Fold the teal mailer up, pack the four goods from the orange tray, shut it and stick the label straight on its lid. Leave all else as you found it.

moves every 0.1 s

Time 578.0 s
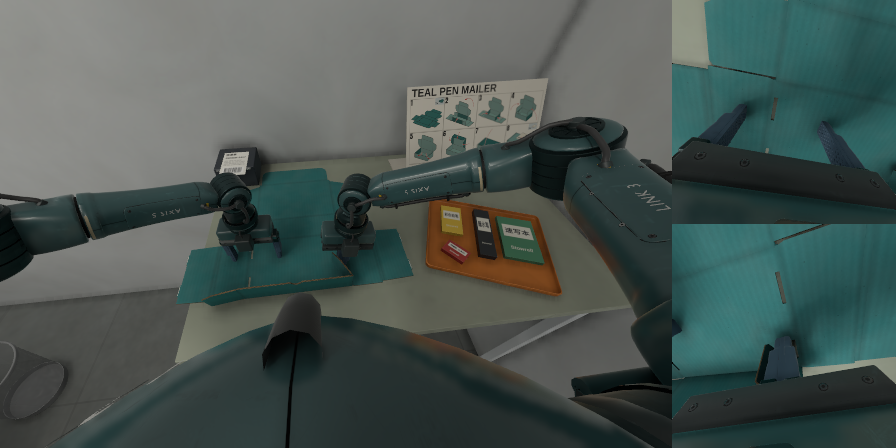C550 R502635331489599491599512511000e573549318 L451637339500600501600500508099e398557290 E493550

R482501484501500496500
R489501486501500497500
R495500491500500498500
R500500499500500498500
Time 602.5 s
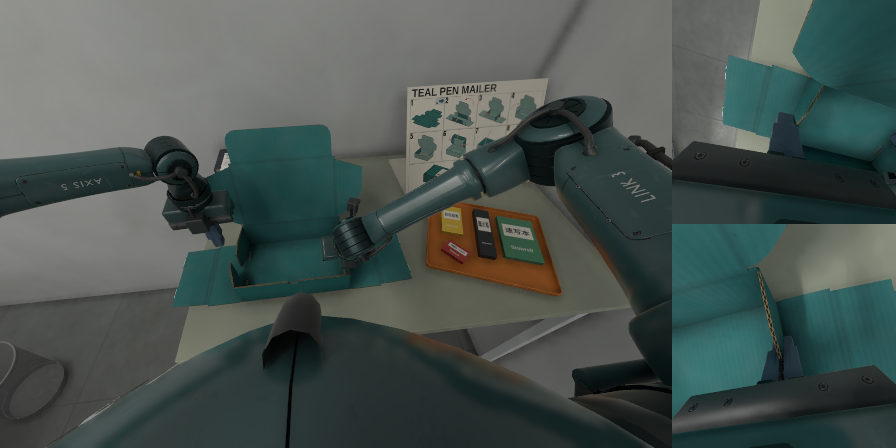C550 R505635342494588547599500512003e569544319 L439616335500600500599500516000e385541282 E493550

L530508513500507500500
L510513505
R503509500 L500511502
R503507500 L499506501500500499500
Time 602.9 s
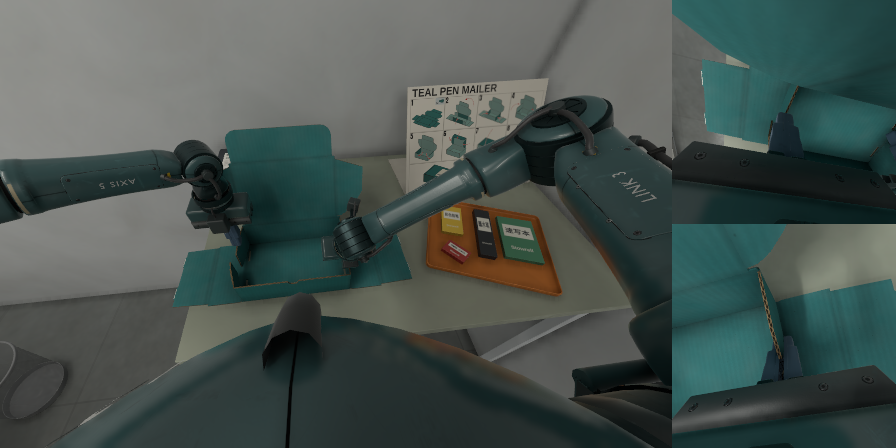C550 R505635342494588547599500512003e569544319 L444619337500600500599500513000e391543287 E493550

hold
R502506500499501499510
hold
hold
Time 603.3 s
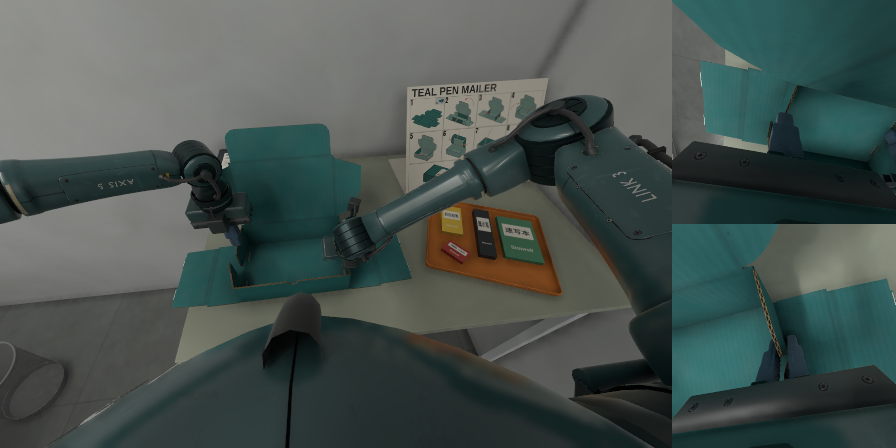C550 R505635342495588547599500511012e569543319 L444619337500600500599500512000e391543287 E493550

hold
hold
hold
R500506500498500500500
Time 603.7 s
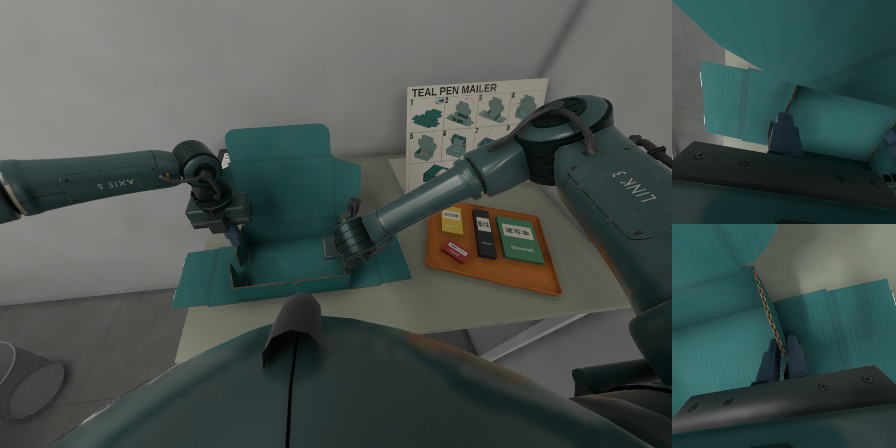C550 R505635342495588547599500511012e569543319 L444619337500600500599500512000e391543287 E493550

hold
hold
R500503500
R499500500 L499503500
R499499498497500500500
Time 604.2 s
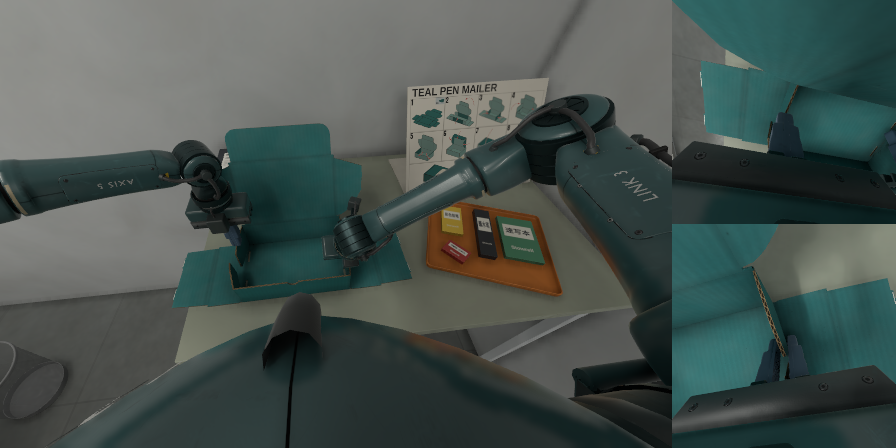C550 R506635342495589546599500511012e569543319 L444619337500600500599500512000e391543286 E493550

R499499496496500500500
R499500497497500500500
R499502499
R500504500
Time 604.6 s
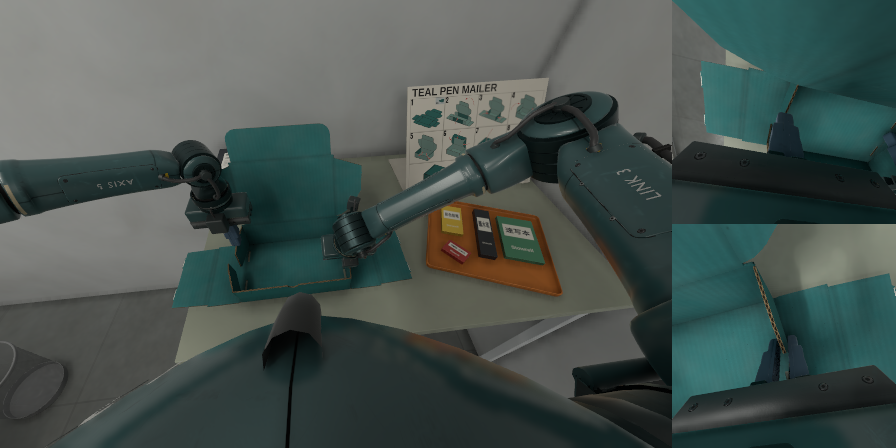C550 R505635340495590542599500511013e569543319 L443619337500600500599500512000e391543286 E493550

R500506500
hold
hold
R500506500
R500507500501500500495
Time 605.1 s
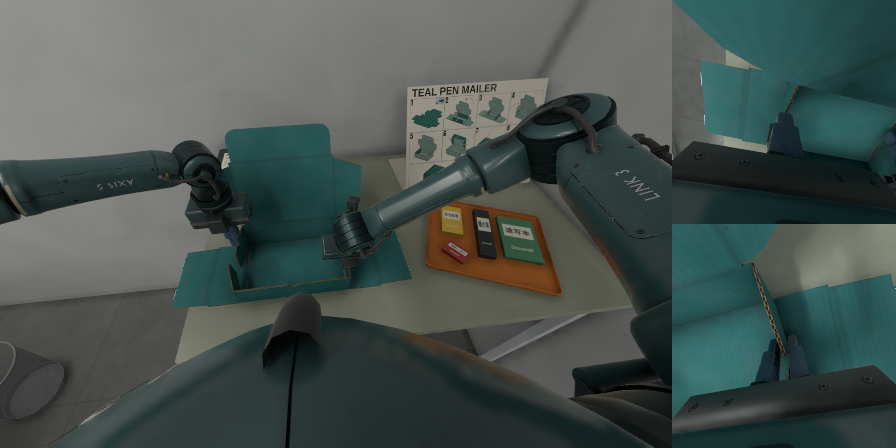C550 R505635341495591542599500511013e569543319 L443619337500600500599500512000e391543287 E493550

hold
hold
R502507499501500499497
hold
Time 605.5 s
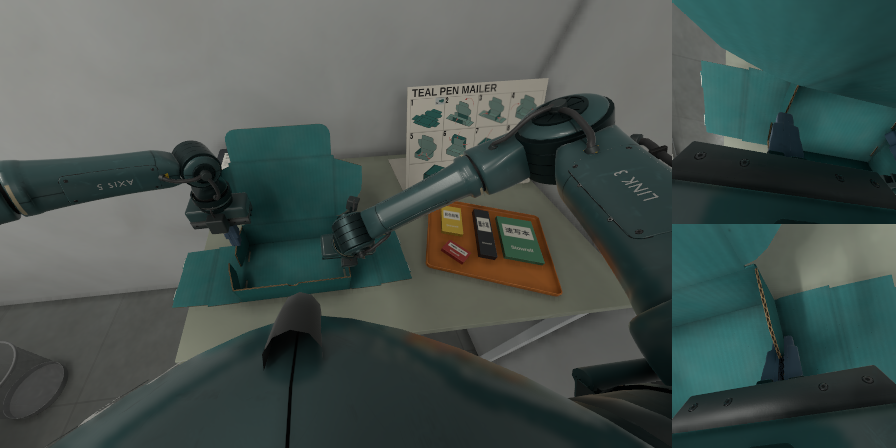C550 R505635341495590543599500511003e569543319 L443619337500600500599500512000e391543287 E493550

R502507499500500500500
L497502499
R502509499500500499497 L483496493500495500500
R502511499 L466491486500491500500
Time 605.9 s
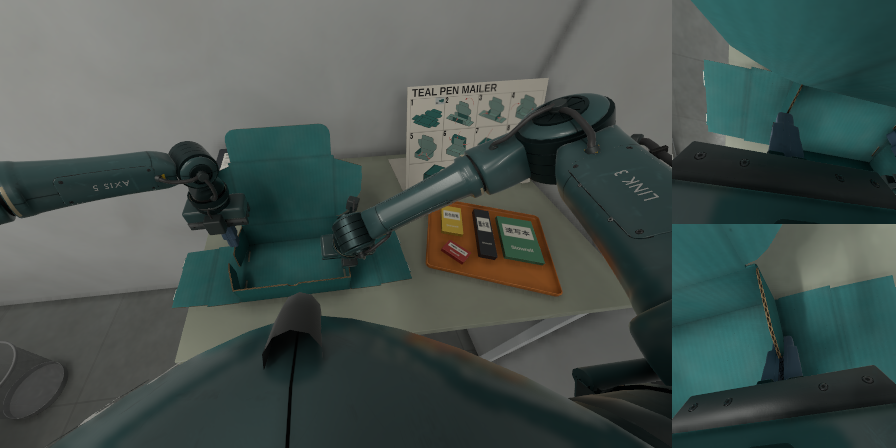C550 R505635341494590543599500512003e569543319 L441619335500600500599500515000e388543284 E493550

R502512499 L453494483500488500500
R502512499500501500504 L450505481501486501500e471496463
L450519482504486502500e474501462
L454527484506487503500e480505466
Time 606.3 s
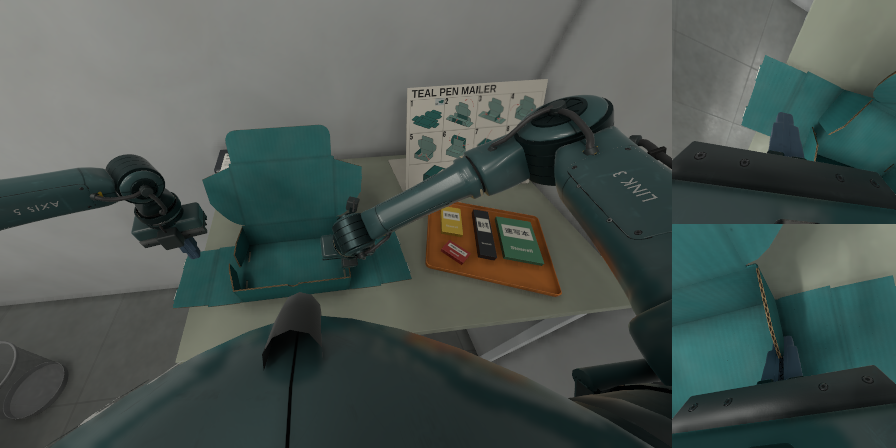C550 R505636341494590543599501512002e569543319 L420621328499600504594500534000e376542269 E493550

L459529486506488503500
L466525489506490503500
L475519492504493502500
L486511496502496501500
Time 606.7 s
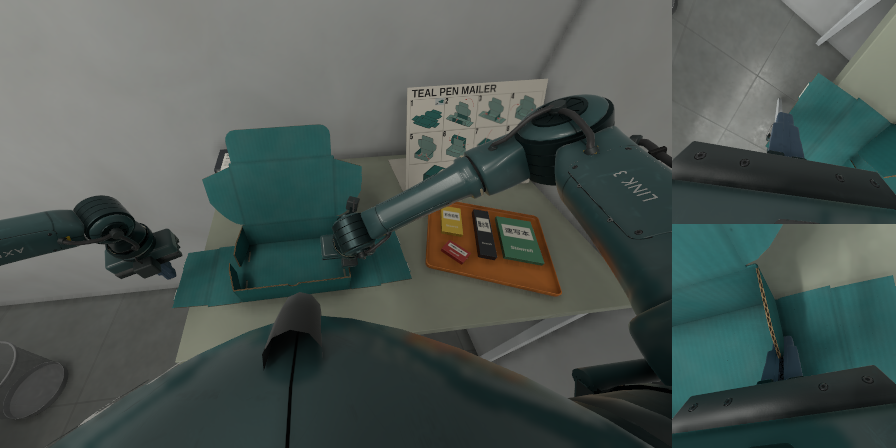C550 R505636341494590543599501512003e569543319 L405631322494599511588500547000e371545259 E493550

L494505499
L497502501
L499501501
hold
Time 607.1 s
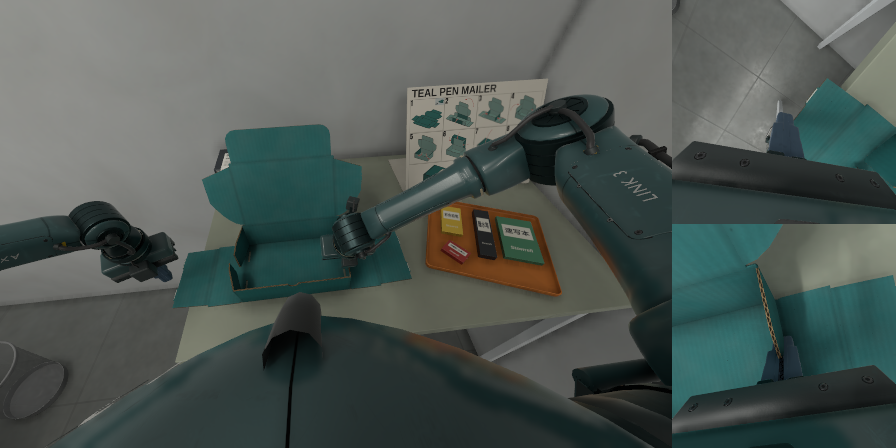C550 R505636341494590543599501512003e569543319 L403632322494599512587500549000e371545258 E493550

hold
hold
L501509501
L501516501
L501516501
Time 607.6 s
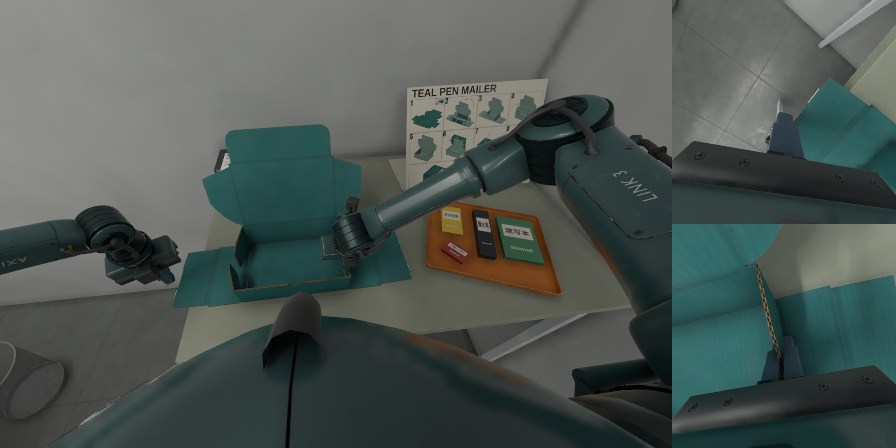C550 R505636341494590543599501512003e569543319 L403636322493599512587500548000e371546259 E493550

L502510501
L504505501
L506502502
L506500502
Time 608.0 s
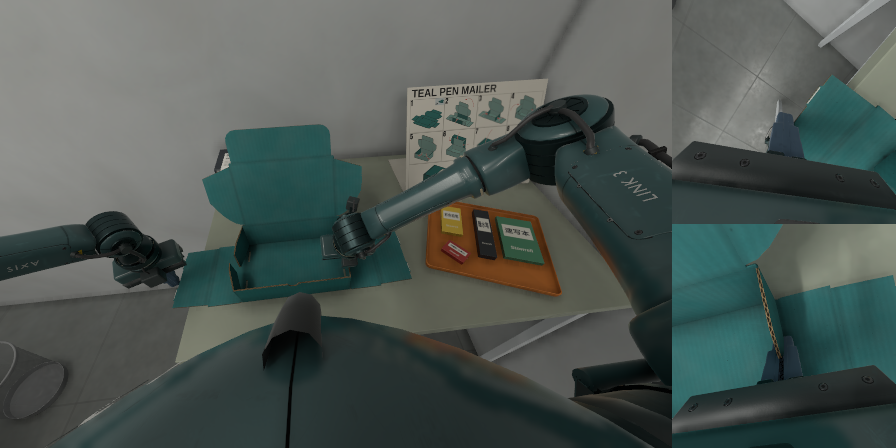C550 R505636341494590543599501512003e569543319 L405638322493599512587500549000e372547260 E493550

L504497502501500500500
L504490502502500496500
L504484502504500492500
L507481502508500485500
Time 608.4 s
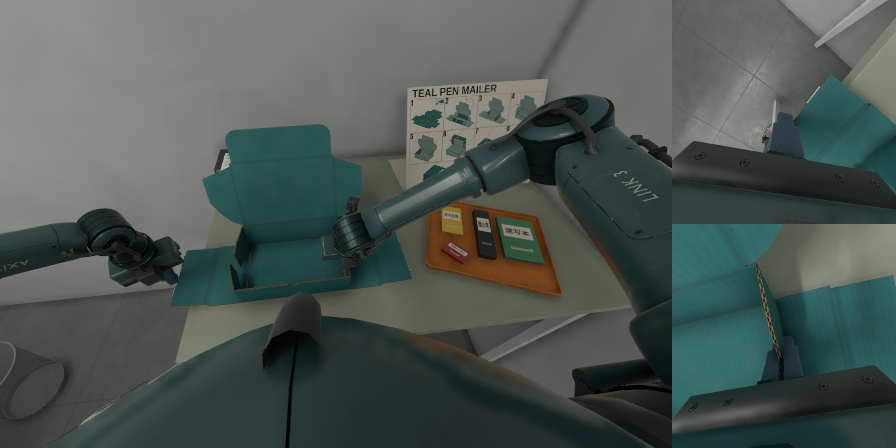C550 R505636341494590543599501512003e569543319 L405635322498599515587495549000e371546257 E493550

L511479503511501479500
L519479504512504474500
L528480507511507473500
L537486510507511480500
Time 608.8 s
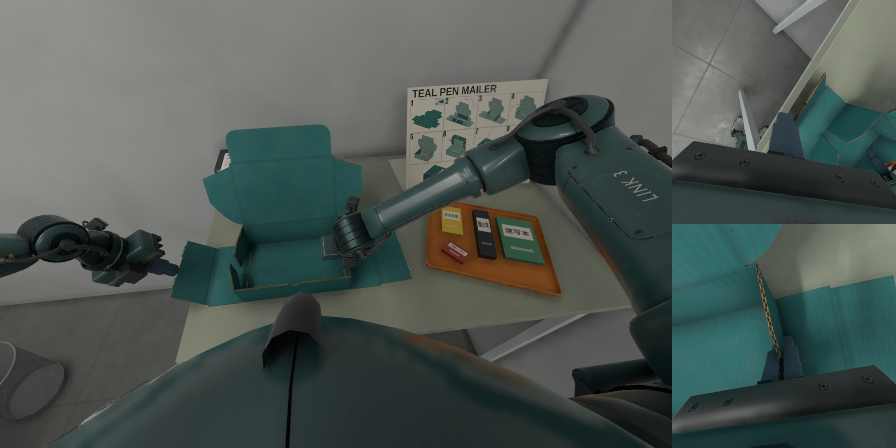C550 R505636341494590543599501512003e569543319 L412626323531590529581459541000e367544245 E493550

L539496511501514490500
L526514509494514503500e510505535
L511529506490514515500e515505544
L502534505489512523500e520504548
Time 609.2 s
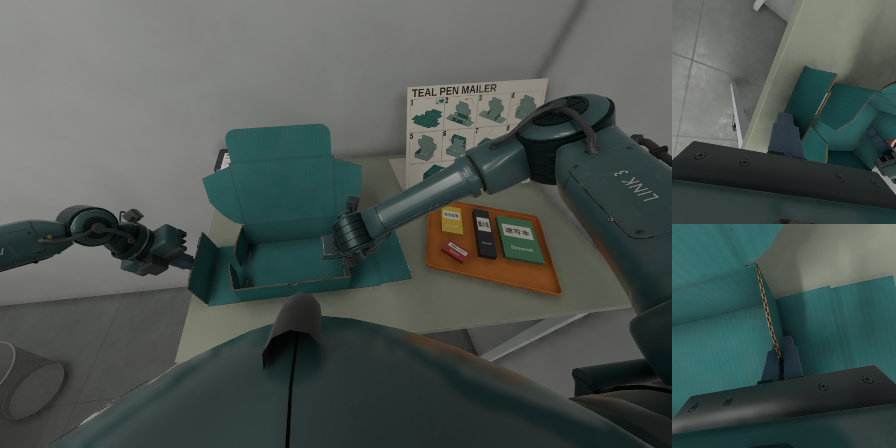C550 R505635341494590543599501512003e569543319 L422630326534593516589463526000e371546258 E493550

L502530503490509525500
L505516504495505516500
L509505503499502503500
L509501503503500488500
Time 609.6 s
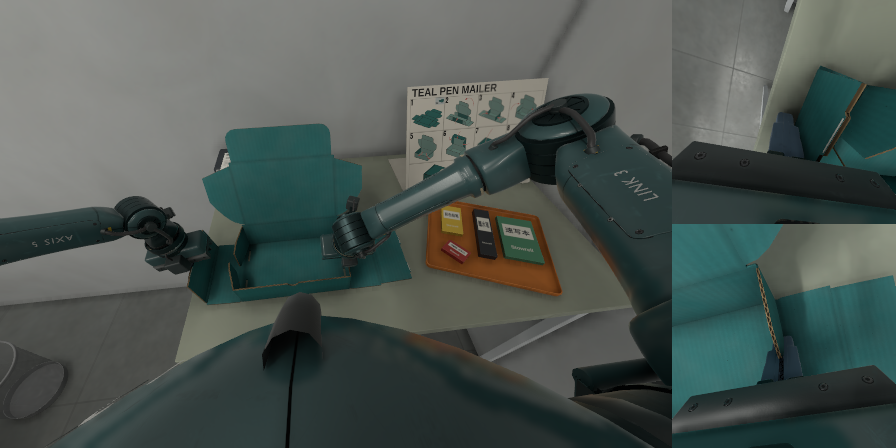C550 R505635341494590543599501512003e569543319 L423637327514599506597486520000e377547270 E493550

L508499502505500476500
L505497502506500472500
L505495502506500475500
L506489502505499482500
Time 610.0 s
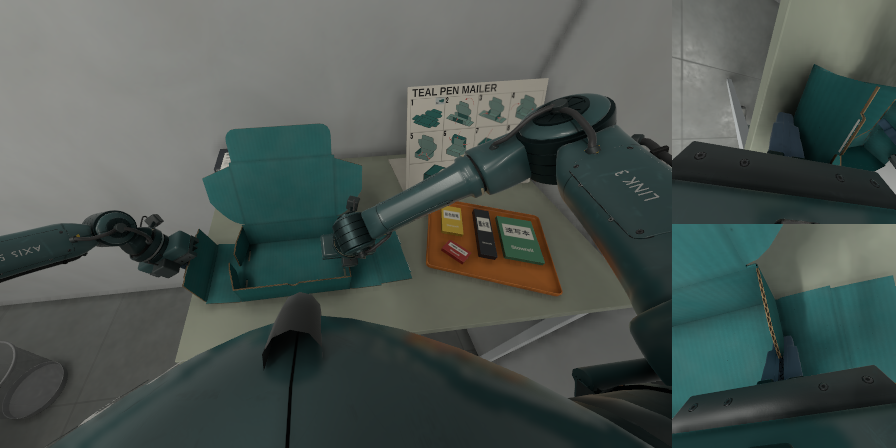C550 R505635341494590543599501512003e570543319 L425636327547587513586451518000e373552260 E493550

L508483503503499489510
L512479503501500493509
L517479503501500494524
L524482504501500494500
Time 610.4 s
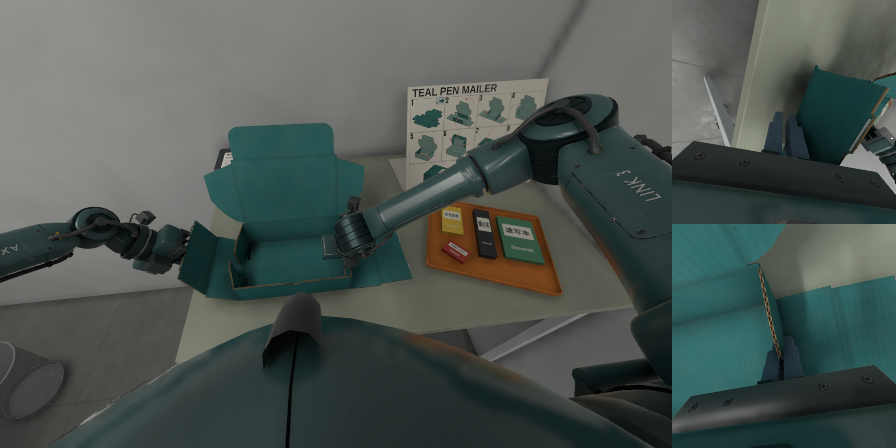C550 R505635341493590543599502512003e571543319 L428628328557581516579441517007e371551256 E493550

L529486504501501494531
L523495504501500493500
L517499503502500491521
R502512500500500499500 L510495503503500490500
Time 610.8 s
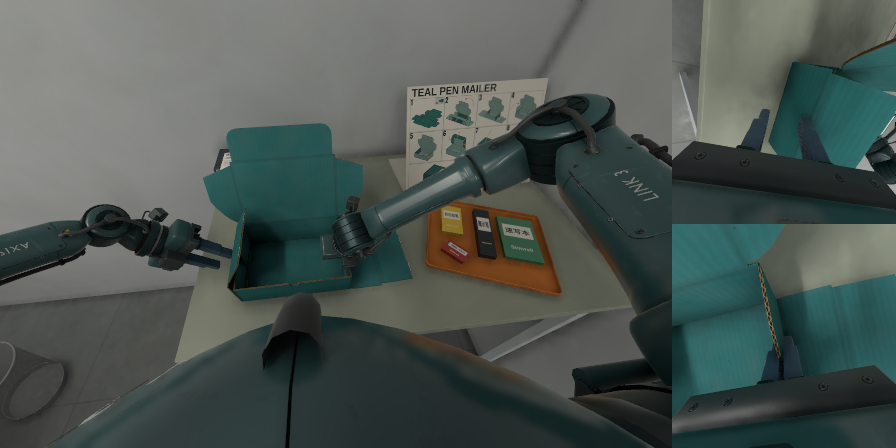C550 R505635341494590543599501512003e569543319 L438625329565574517572433515045e372553257 E493550

L504490502502500490500
L501492501501500493500
hold
hold
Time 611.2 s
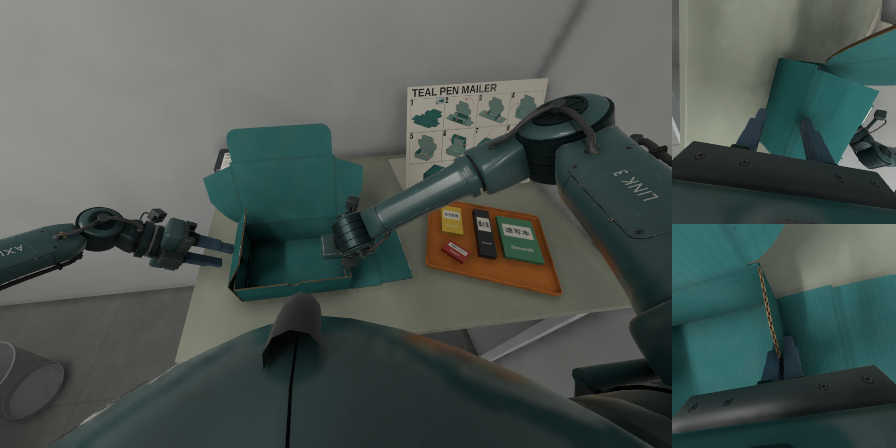C550 R505635341495590543599500512003e569543319 L439622329572567518565426514048e372554256 E493550

hold
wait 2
L499502501
hold
L500502501
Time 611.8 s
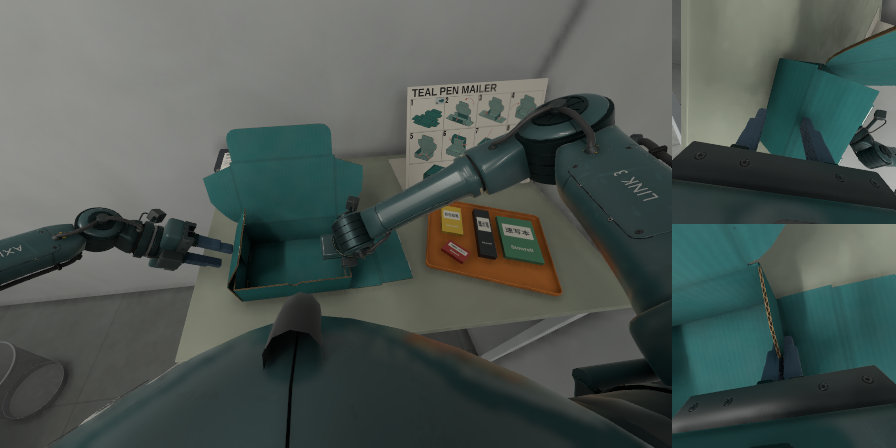C550 R505635341495590543599500512003e569543319 L439622329572567518565426514048e371554256 E493550

hold
hold
hold
L511497505499506500508
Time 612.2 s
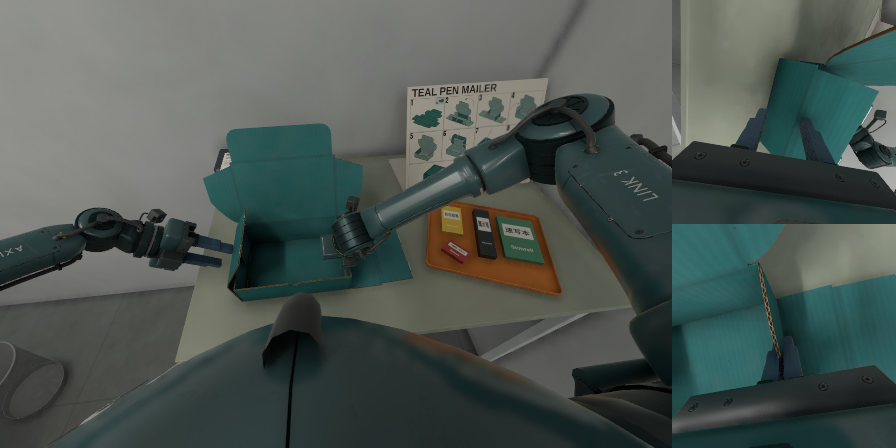C550 R505635341495590543599500512003e569543319 L439622329572567518565426513048e372554256 E493550

L522493509498511500510
L526493509498509504500
L523497506498503509503
L519501503500500517500
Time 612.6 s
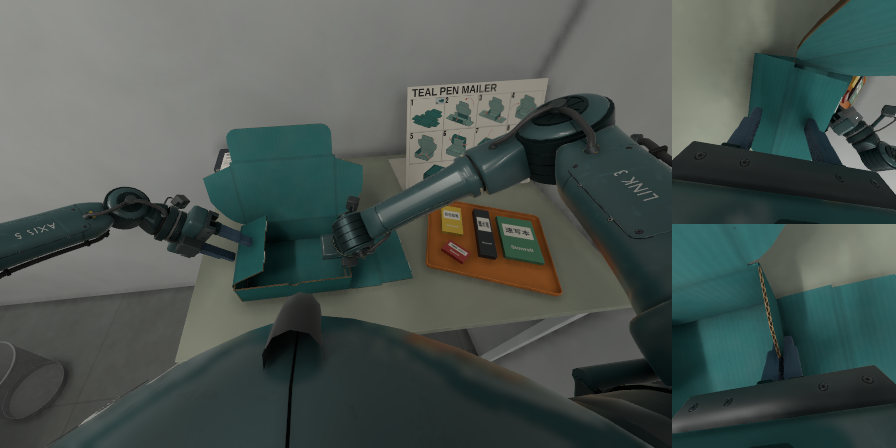C550 R505635341495590543599500512003e569543319 L449619332567574509573432508060e375554265 E493550

L512504503502500525500
L506507502505499528500
L504509502507497529500
L503510501507496529500
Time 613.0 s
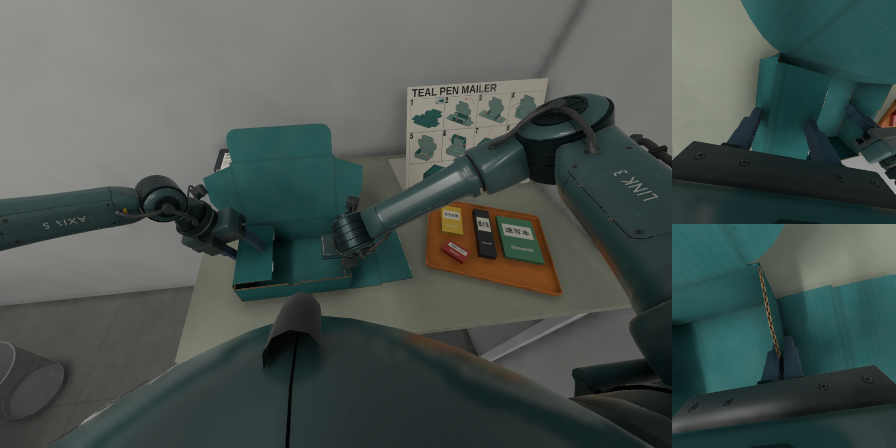C550 R505635341495590543599500512003e569543319 L452621332532593517594466506060e380546274 E493550

L501510502508495529497
L498512501508494526500
L496514500507495521500
L495517500504496515500
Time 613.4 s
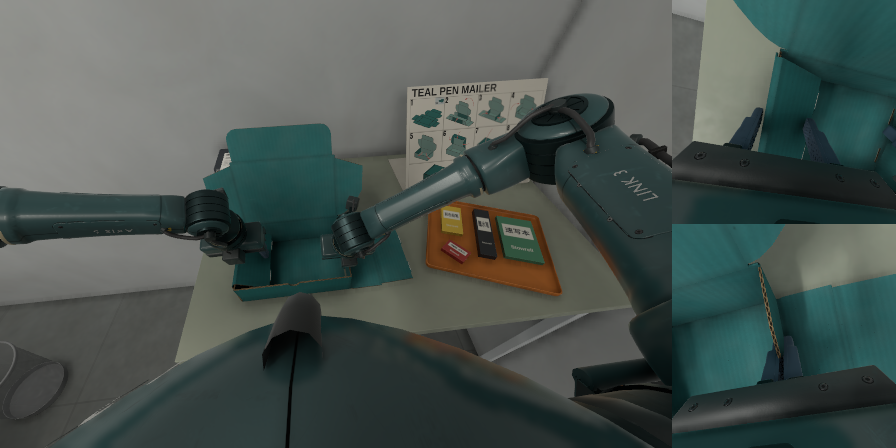C550 R505635341495590543599500512003e569543319 L451626332498596529599499511057e389544285 E493550

L494520500501496511497
L493521500500497510500
L494519499499497509496e515507511
L494513500499498506500e509502507
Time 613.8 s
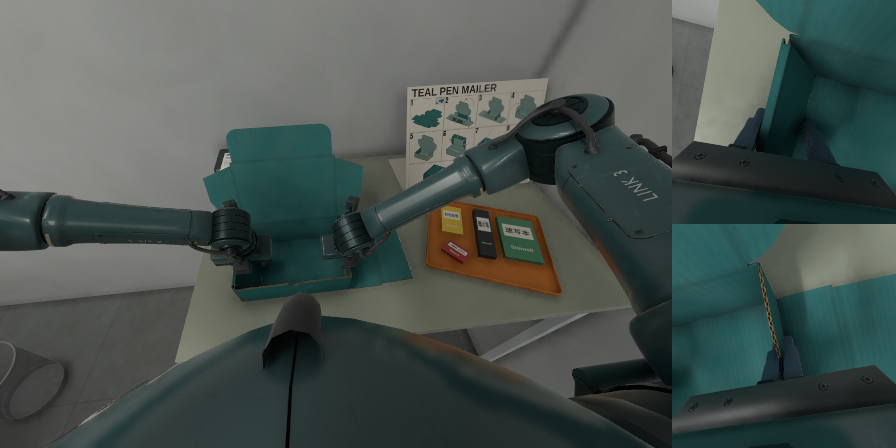C550 R505635341495590543599500512003e569543319 L449633331483594529598512516051e395547290 E493550

L495507500499499502460
L495505501499500500460
L496505502500500500490
L496504502500500500490
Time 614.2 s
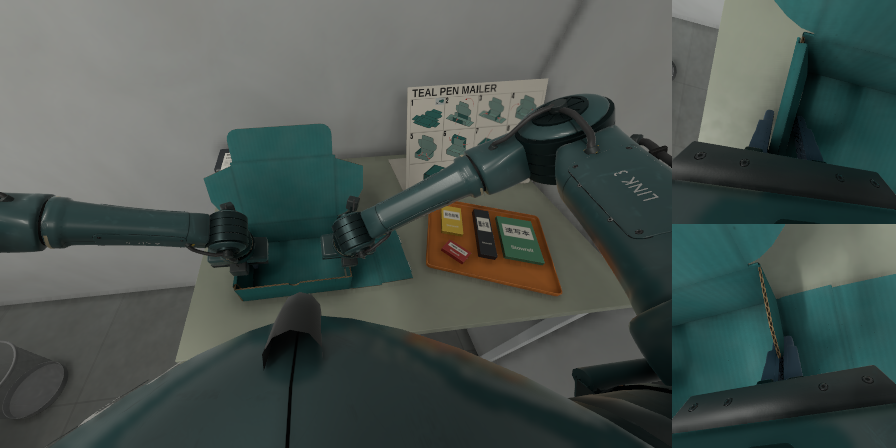C550 R505635342495590543599500512003e569543320 L447634331484594529598512516032e395547290 E493550

L497504501500500501490
L496503501500500501490
L497503501500499501490
L497502501499499502490
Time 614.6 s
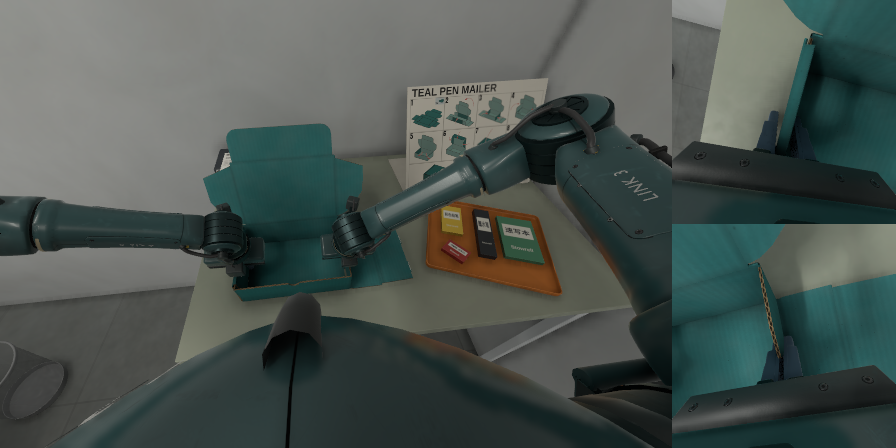C550 R505635341495590543599500512003e569543319 L445635331485594529598511515016e393547288 E493550

L499502501499499502491
L499502502499499502492
L499503501499498503492
L498503501499498505493
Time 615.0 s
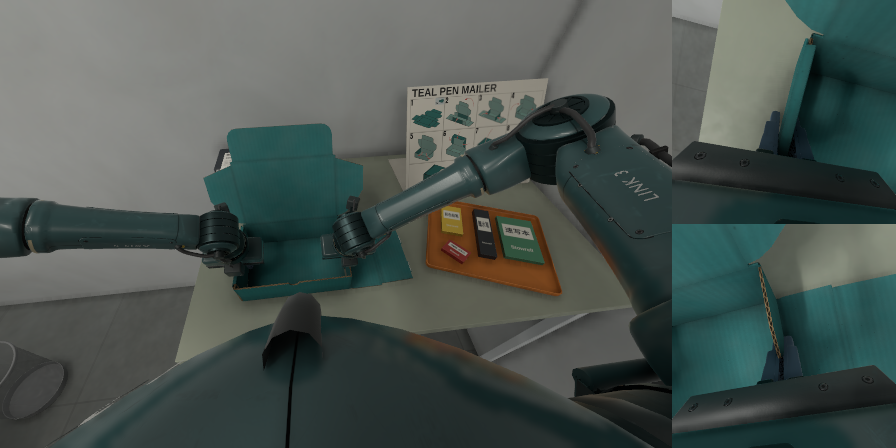C550 R505635341494590543599501512003e569543319 L446634331488595530599508514013e392547287 E493550

L498503501499498506493
hold
hold
L498503503506499503504
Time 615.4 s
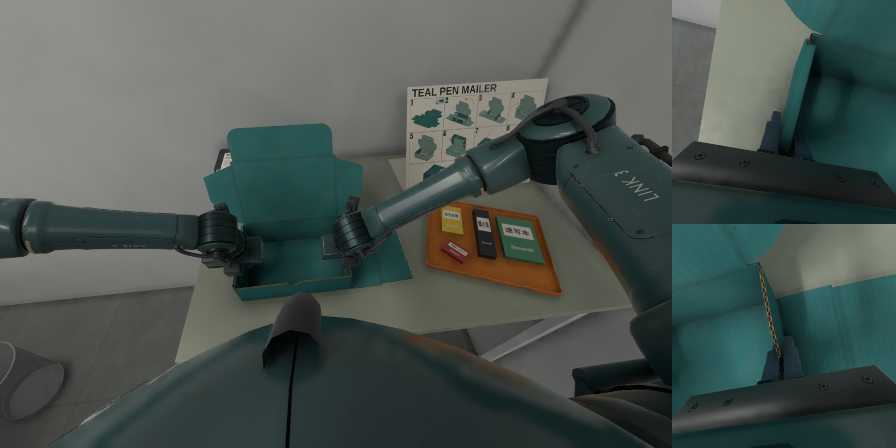C550 R505635341494590543599501512003e569543319 L446634331489595531599507513012e391547287 E493550

L499503505513500499490
L499504507519500500495
L499505507518500501495
L499510506512500501495
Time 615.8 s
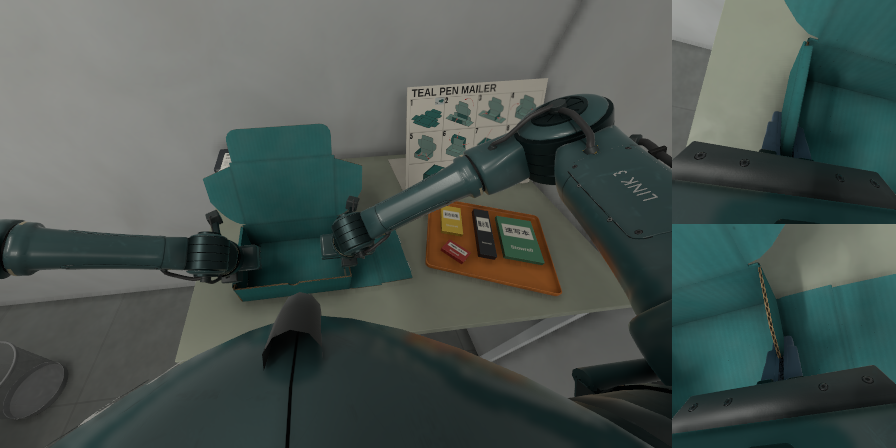C550 R504635342494590543599501512003e569543320 L446634332494588547599500512009e387549283 E493550

L499514505
L499515504
L499516504
hold
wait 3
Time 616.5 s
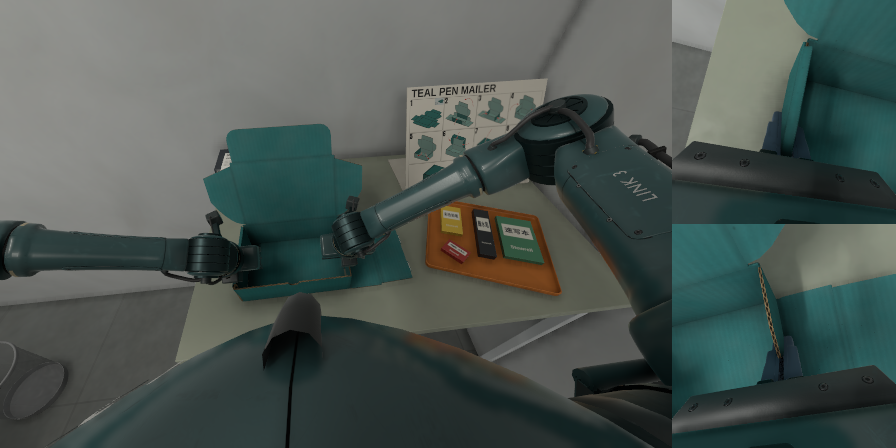C549 R505635342494590543599501512003e569543320 L446634333494587548599500512008e387550283 E493550

L499516504506501501509
hold
hold
hold
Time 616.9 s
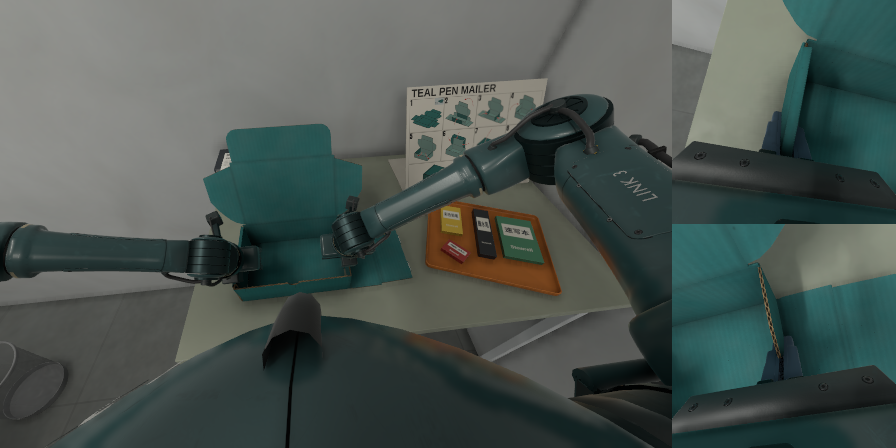C549 R504635342494590543599501512003e569543320 L446634333494587550599500512009e387550283 E493550

hold
hold
hold
L499515503504500500510
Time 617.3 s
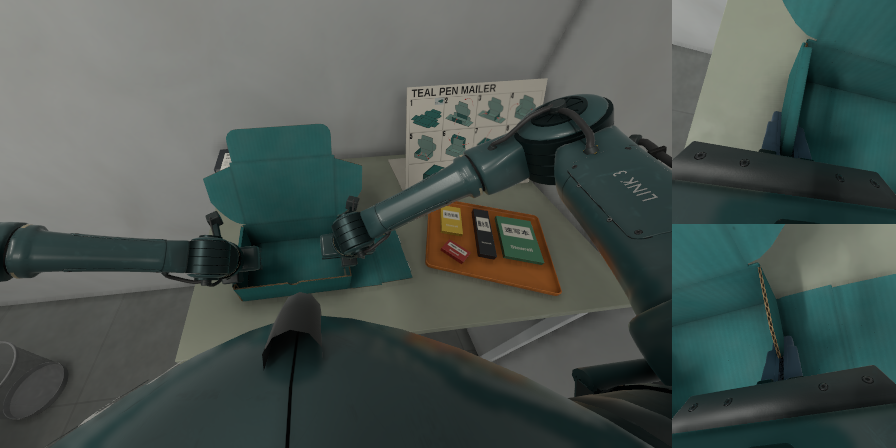C549 R504635342494590543599501512003e569543320 L446634333494586550599500512009e387550283 E493550

L499515503504500500504
hold
hold
hold
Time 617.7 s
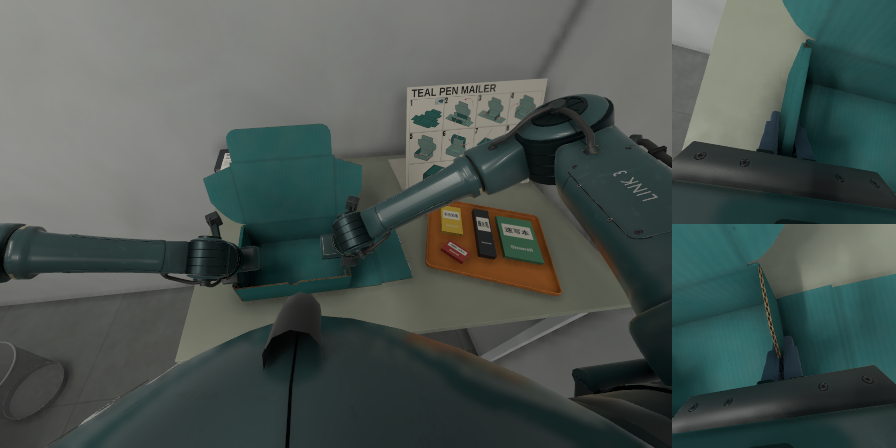C549 R504635342494590543599501512003e569543320 L446634333495586550599499512013e387550283 E493550

hold
hold
hold
hold
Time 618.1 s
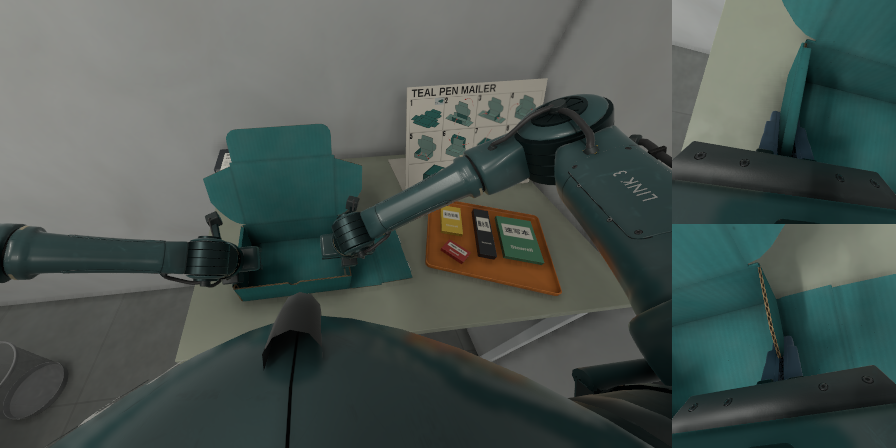C549 R504635342494590543599501512003e569543320 L446634333495586551599499512013e387550283 E493550

R502511500500500499521
R502508500
R502504500
R505501501 L497515502503500502500
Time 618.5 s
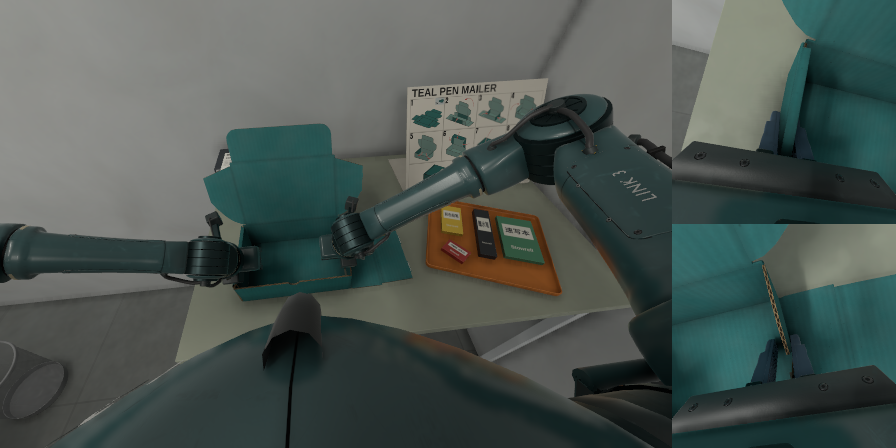C550 R504635341494590543599500512023e569543320 L447634333495586550599499512013e387550283 E493550

R504495501
R502474497498500499500
R505456493495501499493
R519455494491504499500
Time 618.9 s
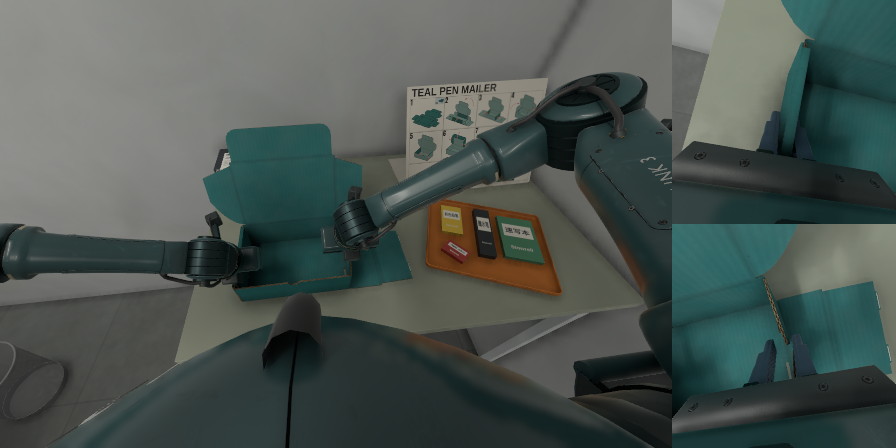C550 R506624339496591540599500511021e573536319 L446634333495586550599499512013e387550282 E493550

R534468498488508499500
R547487504486512499493e540484485
R553505507486514500500e538496484
R553520507489515500497
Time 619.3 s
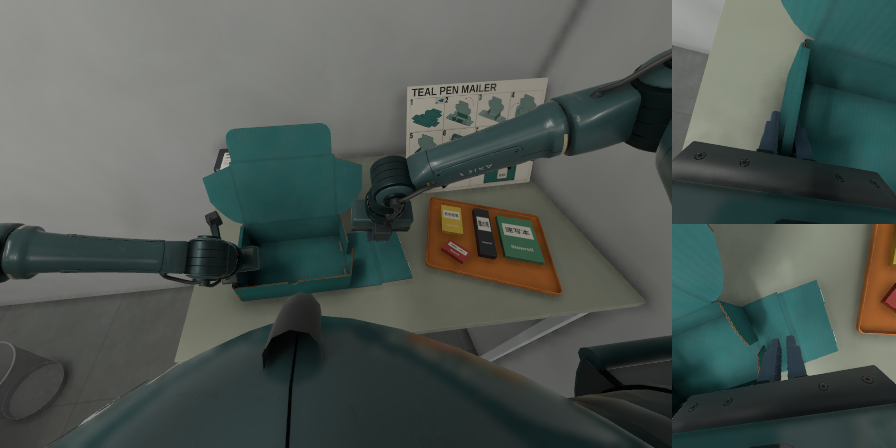C550 R525617339501597523600500496009e588528313 L446634333495586550599499511013e387550282 E493550

R551529506493514500500
R544530505496511500497e528520485
R538527504497510500500e524522486
R526519503497507500500e516515490
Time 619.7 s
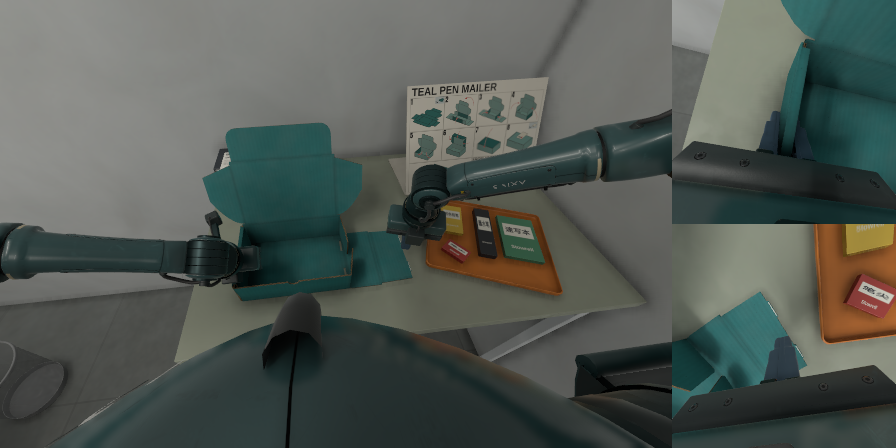C550 R544628341503599515597500478000e601536306 L446634333495586550599499511013e387550282 E493550

R515512503498504500500
R506507503
hold
hold
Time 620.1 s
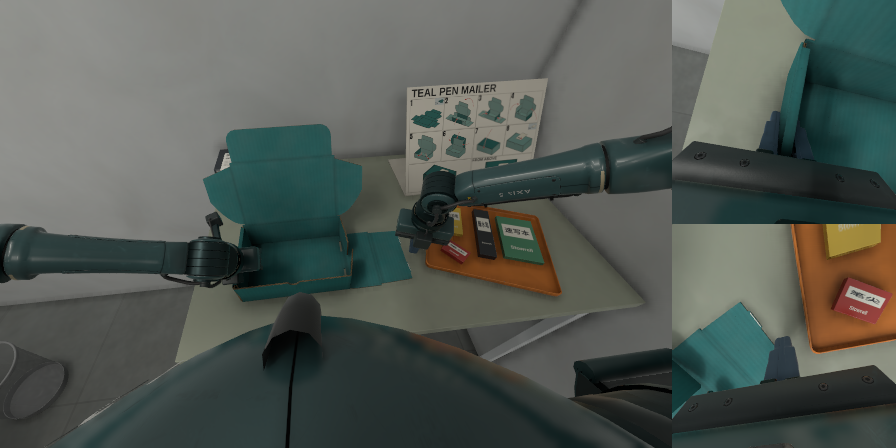C550 R549632341504599513597500474000e603538305 L446635333495586550599499511013e387550282 E493550

R500501501
hold
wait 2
R498509502 L498512502503499501495
R497516502 L498510502
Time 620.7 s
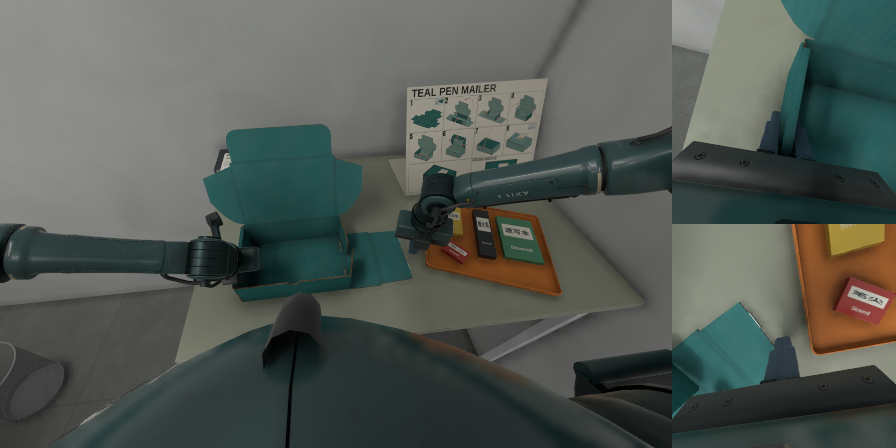C550 R548634341504599513597500474000e603539305 L446634333495586550599499512010e387550282 E493550

R498516501 L498509502503499501495
R498510500 L499509502504500501497
R496506500
R493504500 L499509502503500501497
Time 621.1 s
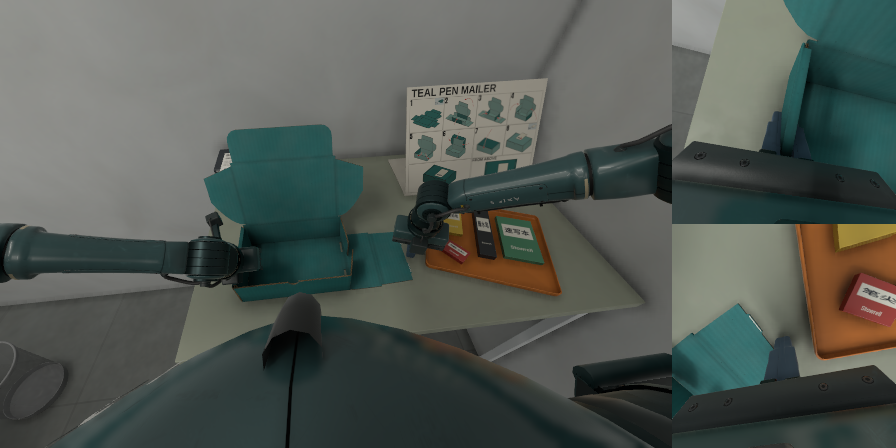C550 R548637341504599514597499474000e601541306 L446635333494586550599500512009e387550282 E493550

R492503500 L499509502504499501497
R493500500500500502500
R495494500501500505500 L499509502504500500500
R495486500502500509500
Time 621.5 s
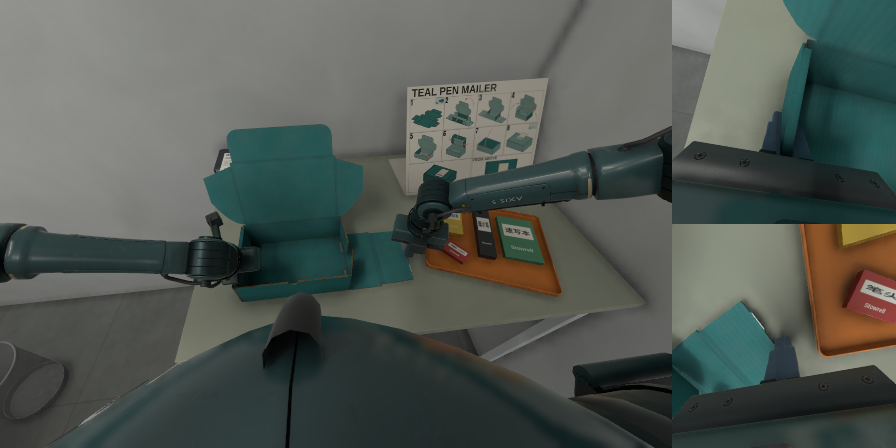C550 R547635341501599514596503474000e601541306 L446634332494586550599500512009e387550282 E493550

R492481500504500516500
R488480499505499523500 L499509502504500500497
R479479499505496528500
R470480499504492529500
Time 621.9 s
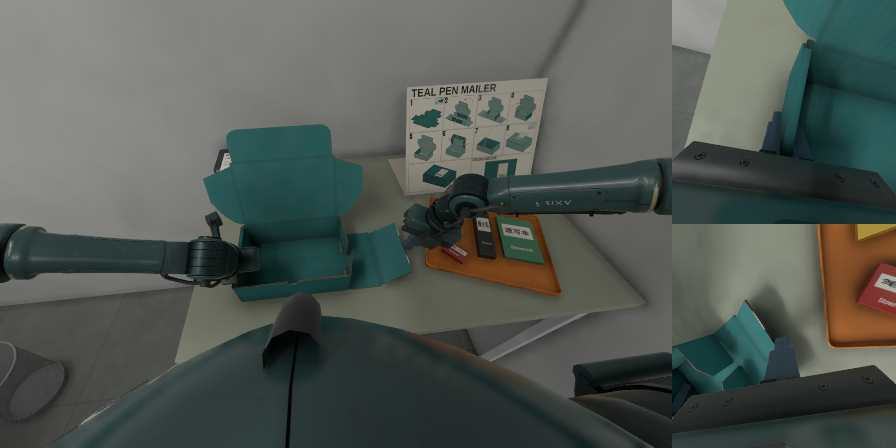C550 R542626341469593521591536478000e613540295 L446635333494586550599500512009e387550282 E493550

R460486499501488522500
R458496500498486510500e483503518 L500509502504500500504
R472513502495486496500e470501530
R489529503495487484500
